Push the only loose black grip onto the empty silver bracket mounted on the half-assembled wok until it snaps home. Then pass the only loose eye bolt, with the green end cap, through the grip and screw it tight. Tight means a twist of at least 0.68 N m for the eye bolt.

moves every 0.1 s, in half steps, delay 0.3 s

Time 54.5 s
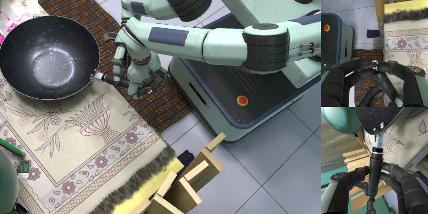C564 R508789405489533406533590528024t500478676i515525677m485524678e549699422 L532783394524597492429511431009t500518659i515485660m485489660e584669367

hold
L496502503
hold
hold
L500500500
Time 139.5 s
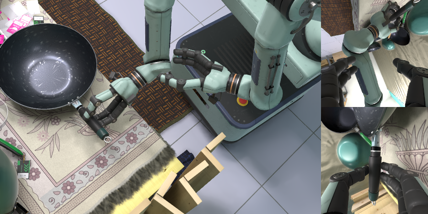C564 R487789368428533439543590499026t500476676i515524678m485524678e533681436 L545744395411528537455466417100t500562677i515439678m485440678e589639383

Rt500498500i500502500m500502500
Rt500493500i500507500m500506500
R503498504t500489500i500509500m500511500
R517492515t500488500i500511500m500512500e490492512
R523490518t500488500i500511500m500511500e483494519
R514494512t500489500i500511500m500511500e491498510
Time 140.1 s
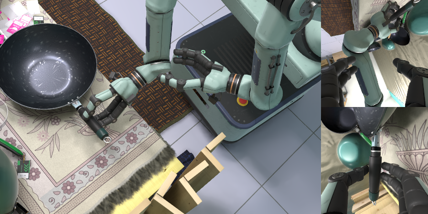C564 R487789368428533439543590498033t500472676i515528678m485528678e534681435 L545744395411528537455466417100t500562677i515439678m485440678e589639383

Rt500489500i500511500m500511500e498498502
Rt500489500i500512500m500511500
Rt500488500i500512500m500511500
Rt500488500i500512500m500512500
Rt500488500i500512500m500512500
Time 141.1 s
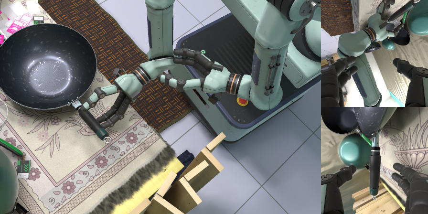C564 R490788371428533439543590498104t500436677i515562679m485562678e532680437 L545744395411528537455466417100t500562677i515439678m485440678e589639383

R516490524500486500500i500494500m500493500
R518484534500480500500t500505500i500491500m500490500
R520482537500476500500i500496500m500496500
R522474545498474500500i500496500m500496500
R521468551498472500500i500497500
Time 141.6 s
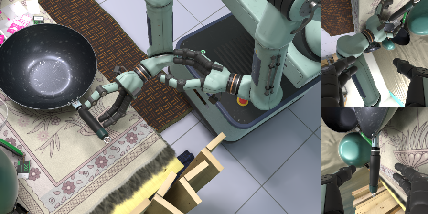C564 R492787373431533436543590500101t500439677i515563679m485563678e531678439 L545744395411528537455466417100t500562677i515439678m485440678e589639383

R519464556500470500500t500502500e474458551
R519462554500472500500t500501500i500499500
R516466546500476500500t500508500i500494500m500493500
R509476533500482500500t500502500i500499500m500499500
R503488518t500504500i500497500m500497500
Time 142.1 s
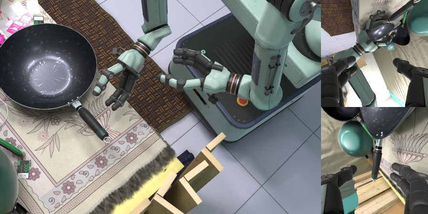C564 R498780385448533421542590510094t500440677i515556678m485556678e525669449 L545744395411527537455466417100t500562677i515439678m485440678e589639383

R501496506t500498500i500502500m500503500
hold
hold
hold
hold
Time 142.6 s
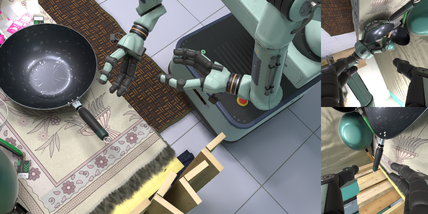C564 R501774393459533415540590516086t500445677i515554678m485553678e523663456 L545744395411528537455466417100t500562677i515439678m485440678e589639383

hold
hold
hold
hold
hold
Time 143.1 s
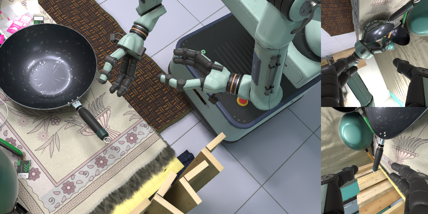C564 R501774393459533415540590516089t500443677i515555678m485555678e523663456 L545744395411528537455466417100t500562677i515439678m485440678e589639383

hold
hold
hold
hold
hold
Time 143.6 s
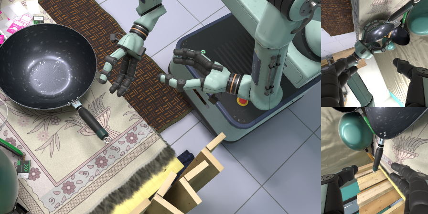C564 R501774393459533415540590516089t500443677i515555678m485555678e523663456 L545744395411528537455466417100t500562677i515439678m485440678e589639383

done
